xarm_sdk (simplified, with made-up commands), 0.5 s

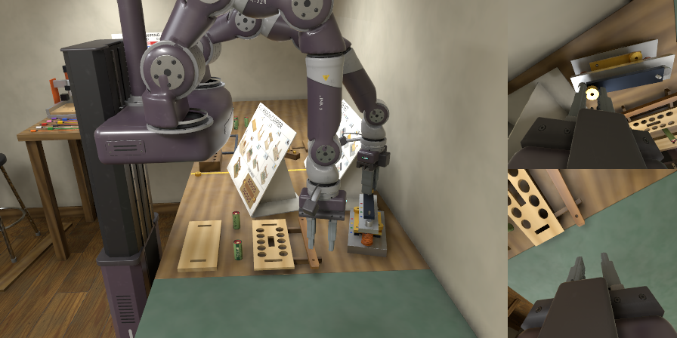R 348 -200 991, 1 0 -100, 97 -25 0, 33. L 534 91 981, 0 0 -100, -63 -78 0, 23. Base. Camera 213 -952 1488, -1 92 -39, 100 0 -3
right.set_servo_cartesian([348.2, -200.2, 991.2, 179.7, -0.2, 75.5])
right.set_gripper_position(296)
left.set_servo_cartesian([533.6, 91.2, 981.0, 179.9, -0.1, -38.8])
left.set_gripper_position(212)
base.move(0.0, 0.0, 0.0)

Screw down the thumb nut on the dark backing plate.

right.set_servo_cartesian([348.2, -200.2, 991.2, 179.8, -0.2, 75.5])
left.set_servo_cartesian([533.8, 91.1, 980.4, 180.1, 0.0, -61.8])
left.set_gripper_position(348)
base.move(0.1, -0.1, 0.0)
